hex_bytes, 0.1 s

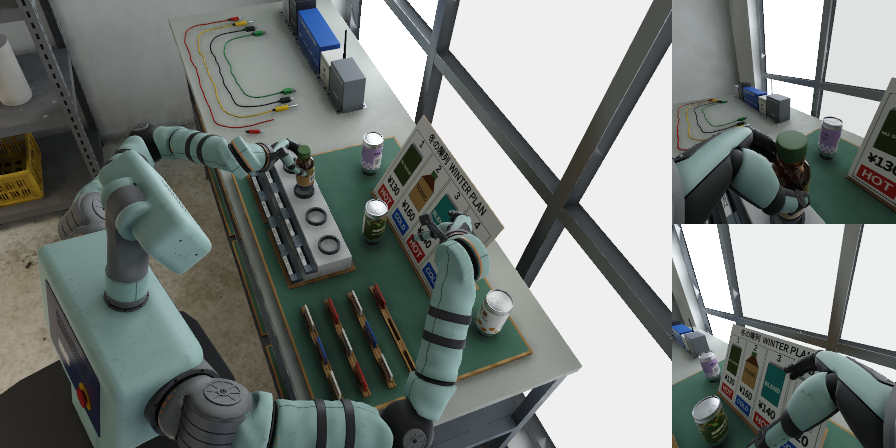R 232 845 687, -43 70 56, 80 0 60, 81, tips 13 -10 103, 18 89 104, 3 90 105. L -36 936 939, 71 71 2, 3 0 -100, 39, tips 13 -13 105, 17 -64 105, 3 -66 105. Base. Camera 1089, 3 78 63, 100 -4 0

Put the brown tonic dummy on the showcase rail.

8008008008008008000008008008008008008008008008007E77F98127DA8047B3B19800800800800800800800800800800800800
